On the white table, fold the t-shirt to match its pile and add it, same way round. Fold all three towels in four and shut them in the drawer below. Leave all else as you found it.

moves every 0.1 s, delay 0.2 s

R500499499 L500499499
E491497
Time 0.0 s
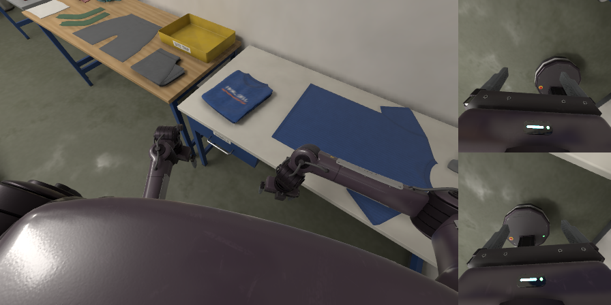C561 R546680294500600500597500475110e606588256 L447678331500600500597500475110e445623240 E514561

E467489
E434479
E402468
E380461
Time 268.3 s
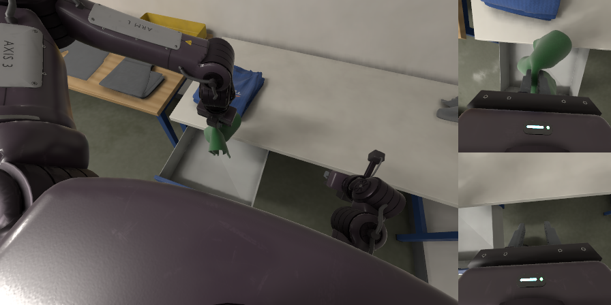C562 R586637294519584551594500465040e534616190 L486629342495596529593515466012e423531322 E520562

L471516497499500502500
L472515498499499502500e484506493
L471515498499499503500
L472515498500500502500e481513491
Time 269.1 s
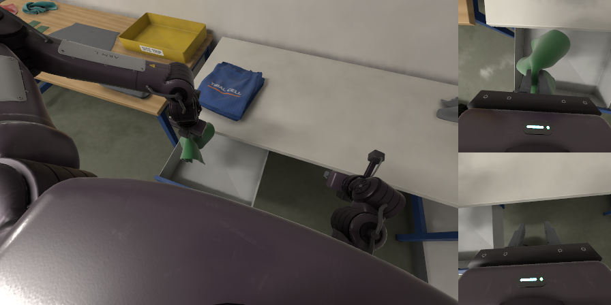C562 R586637294519584551594500465040e535616190 L461644341488596527592521466012e405541314 E520562

L489528500500499507500
L490529499500499507500e511520509
L489529499500499507500e512522507
L489527498500499506500
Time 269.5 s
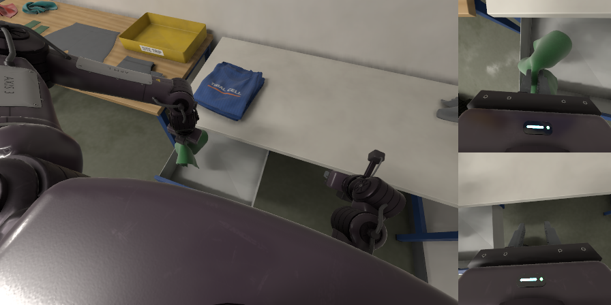C562 R586637294519584551594500465040e535617190 L454656341479594526590529467012e408549317 E520562

L493515499500500504500
hold
hold
hold
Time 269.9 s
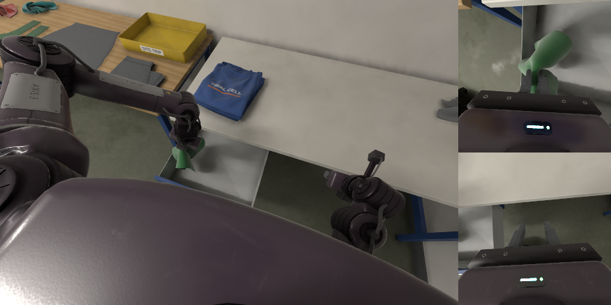C562 R586637294519584551594500465040e535616190 L451664341473593525588534467012e412554318 E520562

L501499499
hold
hold
hold
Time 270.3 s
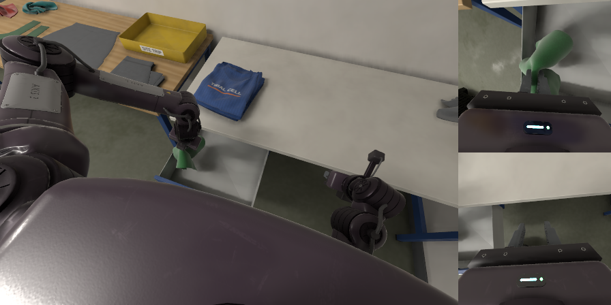C562 R586637294519584551594500465040e535616190 L451664341473593525588534467012e412554318 E520562

hold
hold
hold
hold
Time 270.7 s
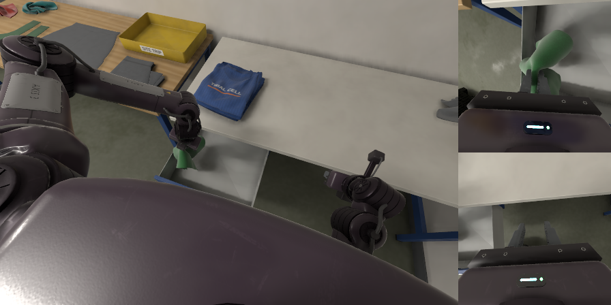C562 R586637294519584551594500465040e535616190 L451664341473593525588534467012e412554318 E520562

hold
hold
hold
hold
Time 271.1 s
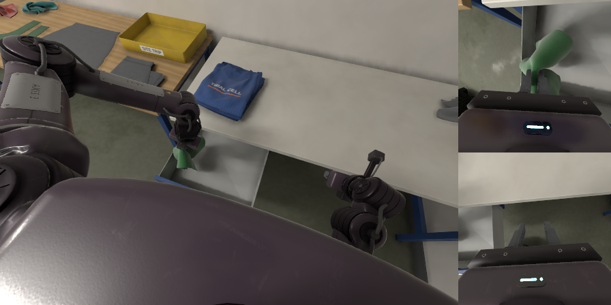C562 R586637294519584551594500465040e535616190 L451664341473593525588534467012e412554318 E520562

hold
hold
hold
hold
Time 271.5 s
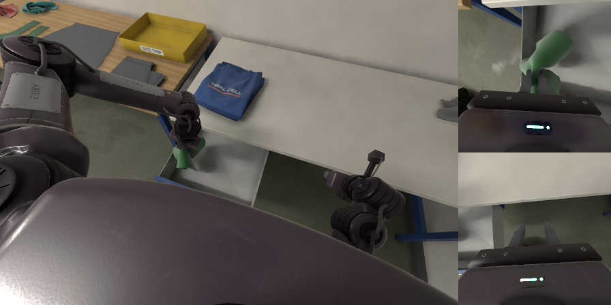C562 R586637294519584551594500465040e535616190 L451664341473593525588534467012e412554318 E520562

hold
hold
hold
hold
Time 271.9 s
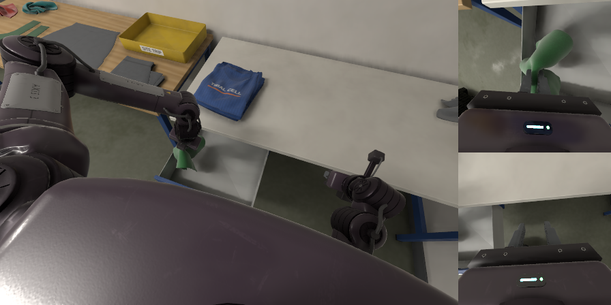C562 R586637294519584551594500465040e535616190 L451664341473593525588534467012e412554318 E520562

hold
hold
hold
hold
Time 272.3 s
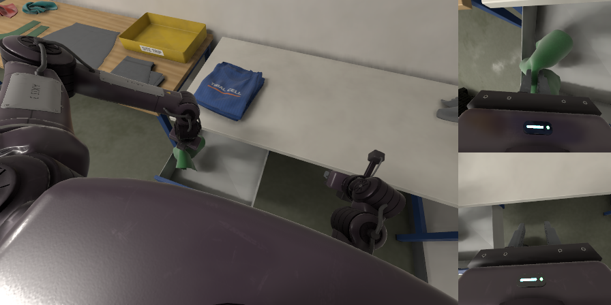C562 R586637294519584551594500465040e535616190 L451664341473593525588534467012e412554318 E520562

hold
hold
hold
hold
hold
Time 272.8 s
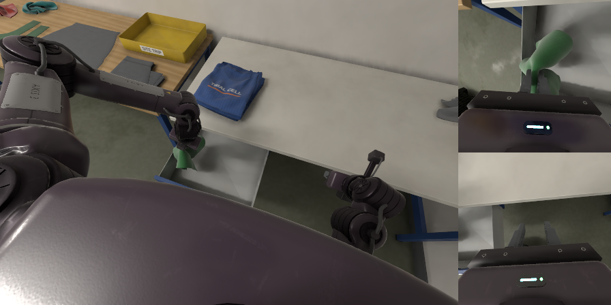C562 R586637294519584551594500465040e535616190 L451664341473593525588534467012e412554318 E520562

hold
hold
hold
hold
hold
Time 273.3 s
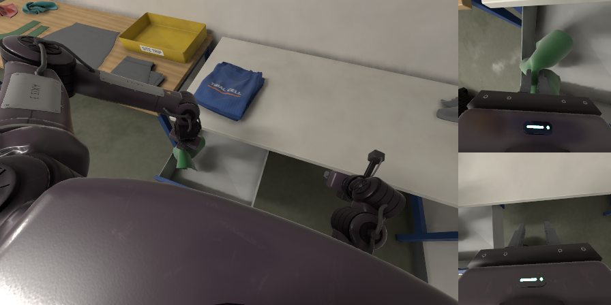C562 R586637294519584551594500465040e535616190 L451664341473593525588534467012e412554318 E520562

hold
hold
hold
hold
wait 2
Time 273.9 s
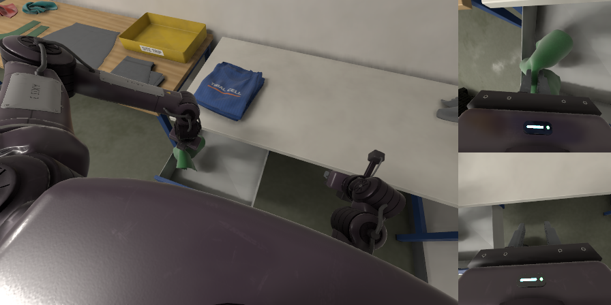C562 R586637294519584551594500465040e535616190 L451664341473593525588534467012e412554318 E520562

L501509499502500504500
L502518498503500508500
L503522497503500509500
L506520497503500509500
L513516494503500507500
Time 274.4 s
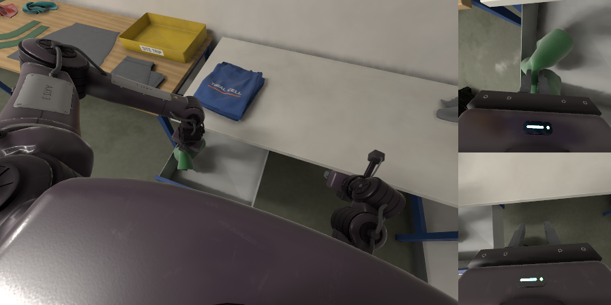C562 R586637294519584551594500465040e535617190 L452670341467590527585541468012e421559322 E520562

L522512491502500505500e538516507
L526510489501500504500
L527510489501500504500
L527510489502500504500
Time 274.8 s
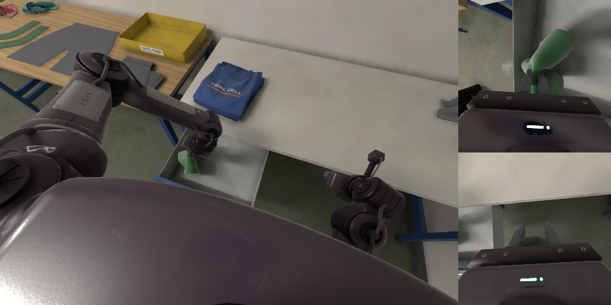C562 R586637294519584551594500465040e535617190 L459677338459586530581550470012e437567324 E520562

L527511489502500503500
L527513489
L527515489500500499500
L528516489499500498500
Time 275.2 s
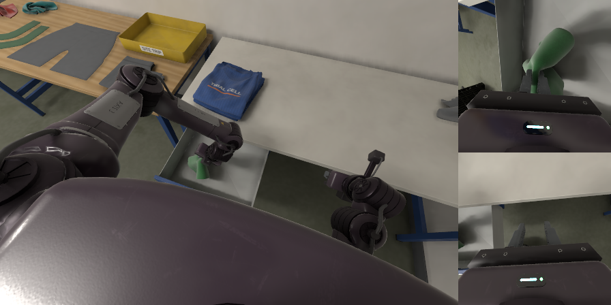C562 R586637294519584551594500465040e535617190 L470682334455583532579554471012e451575322 E520562

L528516489499501498500e526512491
L528516489500501498500e525510490
L528516490500500497500e522511489
L525516490498500496500
